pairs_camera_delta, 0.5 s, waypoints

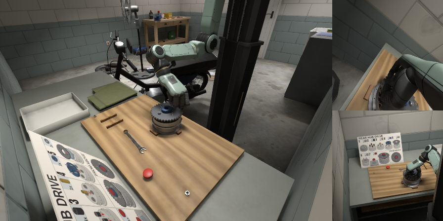R 56 -14 771, 4 84 54, 63 39 -67, 9, tips 22 36 129, 23 76 131, 8 52 89, -13 48 80. Base. Camera 534, -2 -83 -56

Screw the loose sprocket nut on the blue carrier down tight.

position x=-30 y=-5 z=+7 rotation rx=+0.0 ry=+0.0 rz=+0.1 grip=-1 thumb thumb_x=+0 thumb_y=+0 thumb_z=+0 index index_x=+0 index_y=+0 index_z=+0 middle middle_x=+0 middle_y=+0 middle_z=-1 ring ring_x=+0 ring_y=+0 ring_z=+0 | base forward=+0 left=+0 turn_left=+0.0
